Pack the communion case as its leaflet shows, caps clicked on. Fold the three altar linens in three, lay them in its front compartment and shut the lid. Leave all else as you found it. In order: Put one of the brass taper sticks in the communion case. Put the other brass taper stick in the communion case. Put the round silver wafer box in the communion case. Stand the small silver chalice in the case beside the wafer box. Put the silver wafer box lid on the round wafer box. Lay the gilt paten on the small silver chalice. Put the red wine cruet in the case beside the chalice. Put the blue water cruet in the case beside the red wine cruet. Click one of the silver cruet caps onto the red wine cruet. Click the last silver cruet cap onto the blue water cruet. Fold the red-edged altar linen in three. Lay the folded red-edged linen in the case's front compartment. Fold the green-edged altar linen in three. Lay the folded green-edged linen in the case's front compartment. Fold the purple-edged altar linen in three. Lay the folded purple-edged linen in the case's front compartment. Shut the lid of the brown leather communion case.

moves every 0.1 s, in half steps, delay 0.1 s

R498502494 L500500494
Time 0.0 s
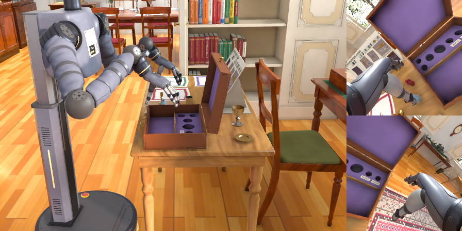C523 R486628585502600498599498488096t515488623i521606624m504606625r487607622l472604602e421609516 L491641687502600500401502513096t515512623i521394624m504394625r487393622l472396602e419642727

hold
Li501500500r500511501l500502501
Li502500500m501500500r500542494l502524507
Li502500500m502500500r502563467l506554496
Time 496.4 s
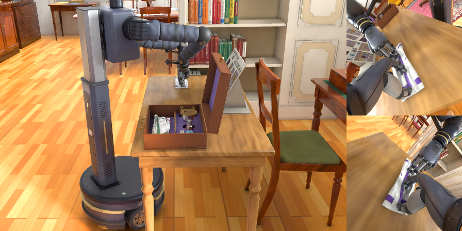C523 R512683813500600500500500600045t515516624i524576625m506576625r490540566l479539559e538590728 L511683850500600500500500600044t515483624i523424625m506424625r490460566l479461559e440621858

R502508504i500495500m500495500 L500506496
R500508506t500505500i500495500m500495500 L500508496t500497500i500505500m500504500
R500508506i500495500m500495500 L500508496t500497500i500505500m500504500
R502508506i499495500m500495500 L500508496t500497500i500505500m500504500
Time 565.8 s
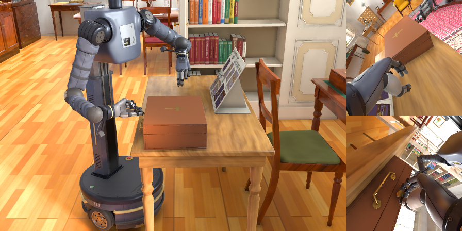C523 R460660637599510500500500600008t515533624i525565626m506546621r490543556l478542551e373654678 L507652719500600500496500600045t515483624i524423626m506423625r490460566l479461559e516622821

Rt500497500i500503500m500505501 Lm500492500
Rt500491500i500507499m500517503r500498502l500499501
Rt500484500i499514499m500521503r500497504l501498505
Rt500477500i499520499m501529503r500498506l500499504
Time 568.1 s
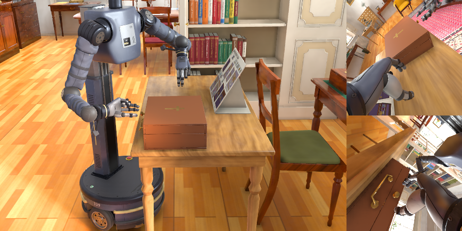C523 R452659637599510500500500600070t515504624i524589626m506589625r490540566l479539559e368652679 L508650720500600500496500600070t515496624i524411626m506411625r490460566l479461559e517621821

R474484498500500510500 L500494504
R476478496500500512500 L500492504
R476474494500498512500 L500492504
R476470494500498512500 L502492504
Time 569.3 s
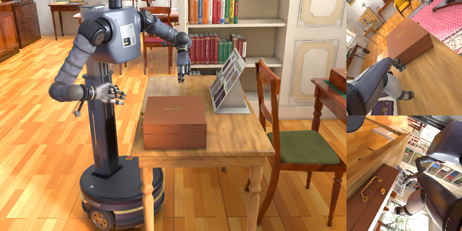C523 R440643634595531501499500600070t515504624i524589626m506589625r490540566l479539559e356645672 L509646722500600500496500600070t515496624i524411626m506411625r490460566l479461559e517618823

hold
hold
hold
hold
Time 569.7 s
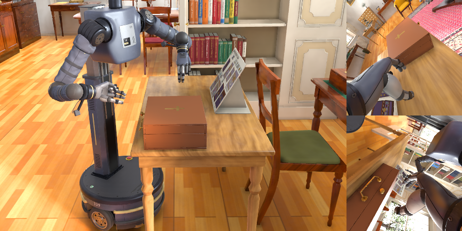C523 R440642633595531501499500600070t515504624i524589626m506589625r490540566l479539559e356645671 L508646722500600500496500600070t515496624i524411626m506411625r490460566l479461559e518618823

hold
hold
hold
hold
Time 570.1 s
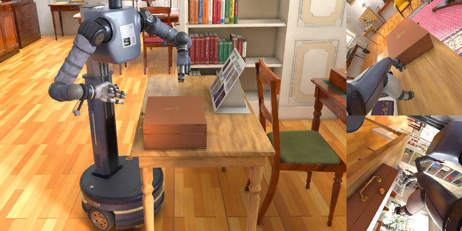C523 R440642634595530501499500600070t515504624i524589626m506589625r490540566l479539559e356645671 L508646722500600500496500600070t515496624i524411626m506411625r490460566l479461559e518618823

hold
hold
hold
hold
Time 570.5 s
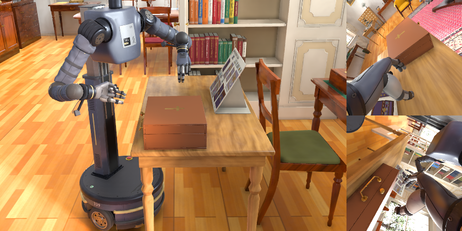C523 R440642634595530501499500600070t515504624i524589626m506589625r490540566l479539559e356645671 L508646722500600500496500600070t515496624i524411626m506411625r490460566l479461559e518618823

done
